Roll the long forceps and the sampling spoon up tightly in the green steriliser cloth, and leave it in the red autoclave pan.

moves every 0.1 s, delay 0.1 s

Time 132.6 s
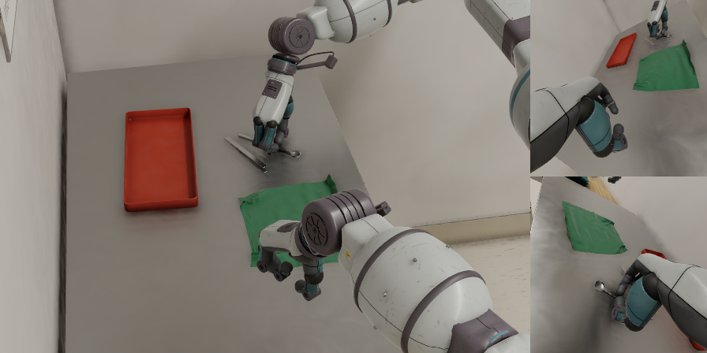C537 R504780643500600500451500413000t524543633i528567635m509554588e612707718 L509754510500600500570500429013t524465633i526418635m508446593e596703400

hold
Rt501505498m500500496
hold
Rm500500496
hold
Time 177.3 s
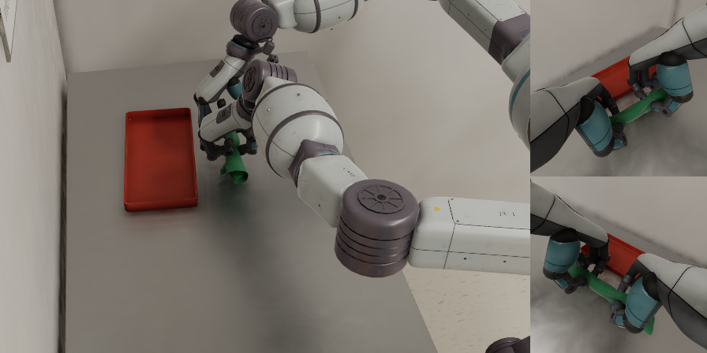C537 R478769644522595480406515471005t525536636i528567634m509556579e594703711 L481769623517596524599484496005t525462634i527429636m509446588e541712500

L497499504t500492497m500500498
R501499499 Li501508496
Lt500493498i501507497m500500498
Lt500494498i501506497m500499500
R497501500500500499500 L496500500m500500501
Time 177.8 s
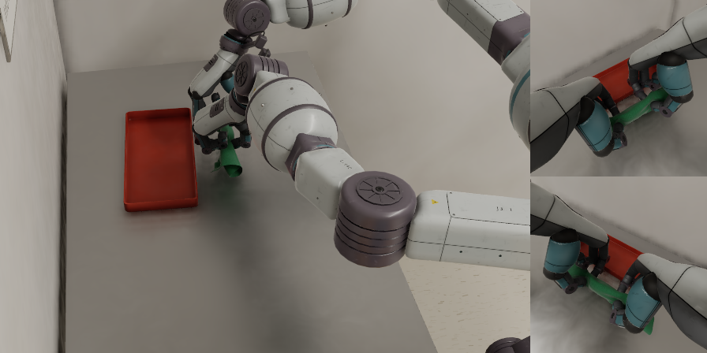C537 R476769648523595480406516472005t525536636i528567634m509556579e593703710 L479768627517595525598483496004t525462634i527429636m509446585e541713505

R488501499500499498500 L487501498500500498500m500500501
R478502497500499496500 L478502497501500496500m500500498
R472504495500499496500 L472504495501500496500t500492497i501507496m500500497e500505513
R470505495501500497500e468494480 L469505495501500497500
R471505496 L470505496t500491497i501508496m500500498
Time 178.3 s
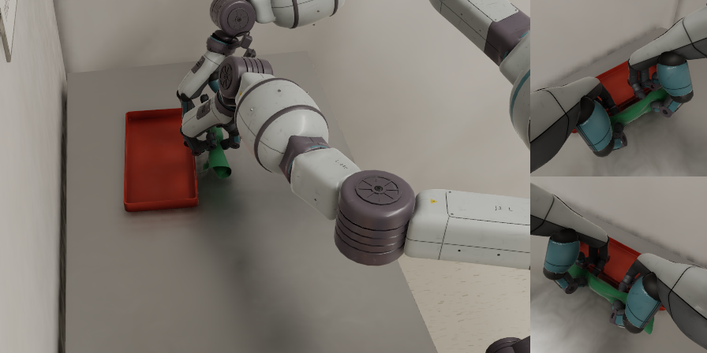C537 R469770647527594480406521471005t525536636i528567634m509556579e584699705 L472769626521594525598479496005t525462634i527429637m509445584e541715508

R472506497 L472506497m500499497
R472507497 L472506497
R472508497 L472507497500500502500m500499497
R473510497499499503500 L472510496499500504500t501491496i502509495
R474511497499499507500 L474512497499500507500i501508496
